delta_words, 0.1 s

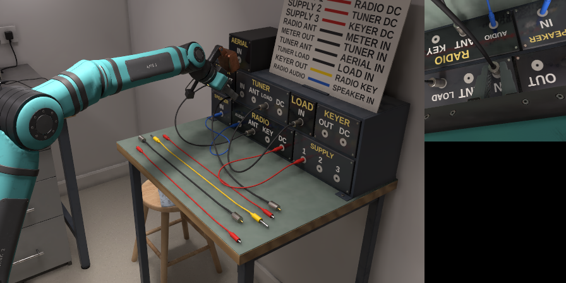R 62 529 1405, 61 68 41, -56 1 83, 17. Camera 688, 0 45 89, 100 1 0

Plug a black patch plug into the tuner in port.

R right 2 down 1 away 1 tipaway 0 close 17
